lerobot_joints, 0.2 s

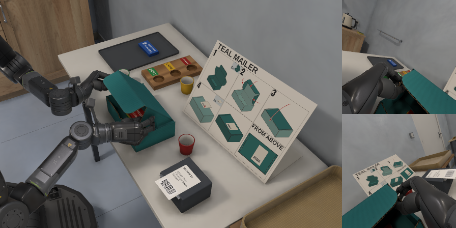R joints 4 25 -37 110 -49 -46 140, 493 -128 125, 77 53 -36, 62 -76 21, 10, tips 17 34 125, 24 62 127, 6 57 125, -9 42 57, -22 41 51. L joints 16 15 -64 103 -61 -96 151, 446 90 120, 93 -12 -36, -20 -96 -21, 0, tips 18 -38 125, 25 -54 127, 6 -50 125, -10 -43 56, -22 -42 51. Torso joints 345. Base. Camera 266 -939 974, 25 67 -70, 94 -34 1
{"right_j1.pos": 3.7, "right_j2.pos": 25.3, "right_j3.pos": -37.2, "right_j4.pos": 109.9, "right_j5.pos": -49.0, "right_j6.pos": -46.1, "right_j7.pos": 139.6, "right_grip.pos": 11, "right_thumb_x.pos": 16.8, "right_thumb_y.pos": 34.1, "right_thumb_z.pos": 124.8, "right_index_x.pos": 24.0, "right_index_y.pos": 62.2, "right_index_z.pos": 126.8, "right_middle_x.pos": 5.7, "right_middle_y.pos": 56.9, "right_middle_z.pos": 124.8, "right_ring_x.pos": -9.4, "right_ring_y.pos": 42.0, "right_ring_z.pos": 56.9, "right_little_x.pos": -22.1, "right_little_y.pos": 41.0, "right_little_z.pos": 51.5, "left_j1.pos": 16.0, "left_j2.pos": 14.6, "left_j3.pos": -63.6, "left_j4.pos": 103.3, "left_j5.pos": -60.8, "left_j6.pos": -95.6, "left_j7.pos": 151.4, "left_grip.pos": 0, "left_thumb_x.pos": 17.9, "left_thumb_y.pos": -37.7, "left_thumb_z.pos": 124.7, "left_index_x.pos": 25.0, "left_index_y.pos": -54.1, "left_index_z.pos": 126.8, "left_middle_x.pos": 5.8, "left_middle_y.pos": -49.5, "left_middle_z.pos": 124.9, "left_ring_x.pos": -10.2, "left_ring_y.pos": -42.7, "left_ring_z.pos": 55.6, "left_little_x.pos": -22.1, "left_little_y.pos": -41.9, "left_little_z.pos": 50.8, "t1.pos": 345.0, "forward.pos": 0.0, "left.pos": 0.0, "turn_left.pos": 0.0}

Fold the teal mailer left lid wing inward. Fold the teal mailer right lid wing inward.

{"right_j1.pos": 5.7, "right_j2.pos": 31.9, "right_j3.pos": -38.8, "right_j4.pos": 115.4, "right_j5.pos": -35.8, "right_j6.pos": -48.9, "right_j7.pos": 130.3, "right_grip.pos": 41, "right_thumb_x.pos": 15.8, "right_thumb_y.pos": 18.1, "right_thumb_z.pos": 123.8, "right_index_x.pos": 23.0, "right_index_y.pos": 78.2, "right_index_z.pos": 123.8, "right_middle_x.pos": 5.7, "right_middle_y.pos": 73.9, "right_middle_z.pos": 124.8, "right_ring_x.pos": -10.4, "right_ring_y.pos": 40.0, "right_ring_z.pos": 62.9, "right_little_x.pos": -21.2, "right_little_y.pos": 39.0, "right_little_z.pos": 57.5, "left_j1.pos": 16.0, "left_j2.pos": 14.9, "left_j3.pos": -63.8, "left_j4.pos": 103.4, "left_j5.pos": -60.8, "left_j6.pos": -95.2, "left_j7.pos": 151.5, "left_grip.pos": 0, "left_thumb_x.pos": 10.3, "left_thumb_y.pos": -50.6, "left_thumb_z.pos": 119.7, "left_index_x.pos": 22.1, "left_index_y.pos": -43.4, "left_index_z.pos": 122.9, "left_middle_x.pos": 5.8, "left_middle_y.pos": -48.9, "left_middle_z.pos": 124.7, "left_ring_x.pos": -10.7, "left_ring_y.pos": -42.3, "left_ring_z.pos": 56.2, "left_little_x.pos": -21.7, "left_little_y.pos": -41.9, "left_little_z.pos": 50.7, "t1.pos": 345.0, "forward.pos": -0.1, "left.pos": -0.1, "turn_left.pos": 0.0}
